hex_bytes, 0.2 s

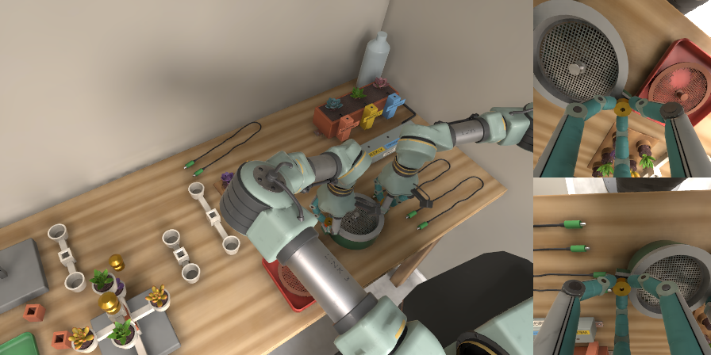R 345 843 556, 0 100 0, -100 0 -2, 20, tips 0 -18 145, 15 9 146, -17 9 147. L 188 842 497, 0 100 0, 4 0 -100, 20, tips 0 19 146, 16 -9 146, -15 -9 146. Base. Camera 918, 3 80 60, 100 -3 0

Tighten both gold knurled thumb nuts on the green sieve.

7F38027FD80180262ED798007C380E84A82881B7A783181D8018077FF80180261FD6A80083980D83D7D78147CF7D780F800800800
